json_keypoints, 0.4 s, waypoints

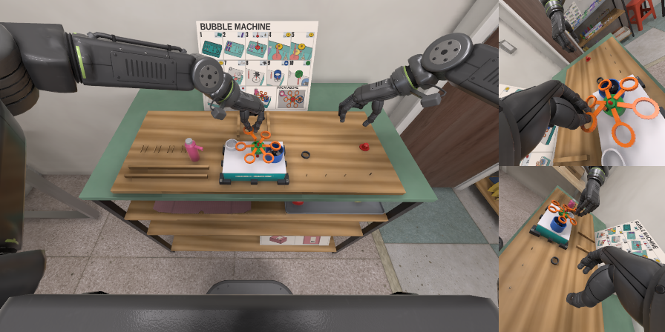R 538 -289 160, 0 1 -100, 37 93 1, 46, tips 13 10 104, 20 69 105, 5 69 106, -8 34 56, -18 34 49. L 531 -11 138, 1 -5 -100, -32 95 -6, 0, tips 13 -33 105, 20 -44 106, 5 -44 105, -8 -35 49, -19 -35 44. Base. Head 0 54. Camera 127 -2 522, 58 0 -82, 0 -100 0
{"right": {"points": [538.0, -289.5, 280.2, 526.0, -319.3, 159.9, 550.2, -258.0, 160.4], "thumb": [12.6, 10.2, 104.5], "index": [20.1, 68.7, 105.3], "middle": [4.9, 68.5, 105.6], "ring": [-8.4, 33.5, 55.6], "little": [-18.5, 33.6, 49.1]}, "left": {"points": [528.9, -4.4, 257.9, 527.5, -1.4, 137.5, 533.9, -20.3, 138.6], "thumb": [12.6, -32.8, 104.6], "index": [20.0, -44.0, 105.8], "middle": [5.2, -44.3, 105.3], "ring": [-8.5, -35.4, 48.5], "little": [-18.5, -34.9, 43.9]}, "base": [0.0, 0.0, 0.000], "head": [0.002, 0.951]}

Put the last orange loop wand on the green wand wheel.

{"right": {"points": [537.9, -288.7, 280.5, 525.9, -318.8, 160.3, 550.2, -257.2, 160.7], "thumb": [12.8, 10.2, 104.5], "index": [20.1, 68.9, 105.3], "middle": [4.9, 68.4, 105.6], "ring": [-8.5, 33.4, 55.6], "little": [-18.3, 33.6, 49.1]}, "left": {"points": [528.7, -5.2, 254.8, 527.9, -2.5, 134.4, 534.4, -21.4, 135.6], "thumb": [12.6, -37.8, 102.7], "index": [19.0, -41.0, 104.8], "middle": [5.2, -41.3, 104.3], "ring": [-8.5, -35.4, 49.5], "little": [-17.5, -33.9, 44.9]}, "base": [0.2, 0.1, 0.000]}
